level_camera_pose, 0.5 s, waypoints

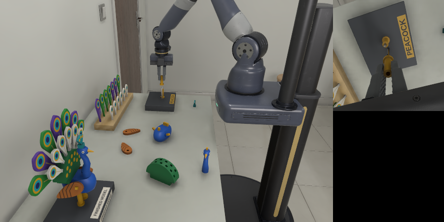R -23 477 1286, 0 100 -1, 100 0 -9, 13. Base. Camera 1392, 0 46 89, 100 0 0
R494619571500600499600500491013 B500500500

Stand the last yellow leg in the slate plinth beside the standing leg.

R495620573500600500600500491011
